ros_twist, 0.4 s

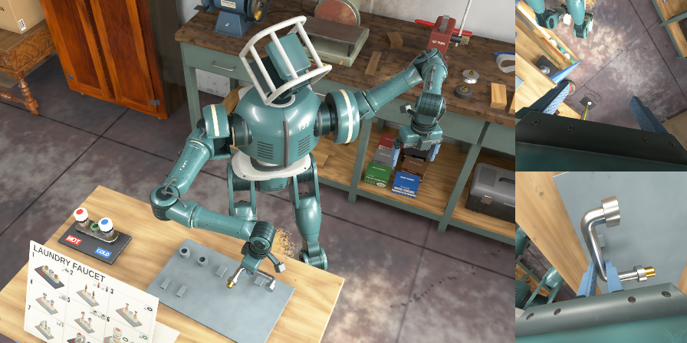R 442 -164 67, -13 -14 -98, 77 -64 -1, 17. L 310 354 325, 0 0 -100, 0 100 0, 110. Base. Camera 1277 -284 1384, -68 12 -72, 17 98 -1

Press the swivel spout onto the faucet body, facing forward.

right_twist: {linear: {x: -0.048, y: -0.106, z: 0.124}, angular: {x: 0.42, y: 0.39, z: -0.53}}
right_gripper: {position: 0.000}
left_twist: {linear: {x: 0.000, y: 0.000, z: 0.000}, angular: {x: 0.00, y: 0.00, z: 0.00}}
left_gripper: {position: 0.110}
cmd_vel: {linear: {x: 0.000, y: 0.000}, angular: {z: 0.000}}
